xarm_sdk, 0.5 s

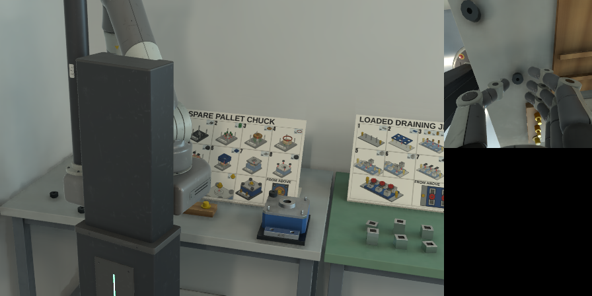R 269 252 798, 4 0 -100, 100 7 4, 34, tips 0 -29 176, 30 27 178, 0 28 178, -30 27 178. Base. Camera -1125 -732 1575, 85 41 -34, 44 -90 3
arm.set_servo_cartesian([269.2, 252.2, 797.9, 177.9, 0.1, 94.2])
arm.set_gripper_position(189)
arm.move_thumb(0.0, -29.5, 175.7)
arm.move_index(30.3, 27.4, 177.9)
arm.move_middle(0.0, 27.7, 177.9)
arm.move_ring(-30.3, 26.9, 177.8)
base.move(0.0, 0.0, 0.0)

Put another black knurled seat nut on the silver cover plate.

arm.set_servo_cartesian([271.0, 252.0, 785.1, 177.9, 0.1, 94.2])
arm.set_gripper_position(211)
arm.move_thumb(0.0, -31.5, 175.7)
arm.move_index(30.3, 29.4, 177.8)
arm.move_middle(0.0, 29.7, 177.9)
arm.move_ring(-30.3, 29.9, 177.8)
base.move(-0.1, 0.0, 0.0)
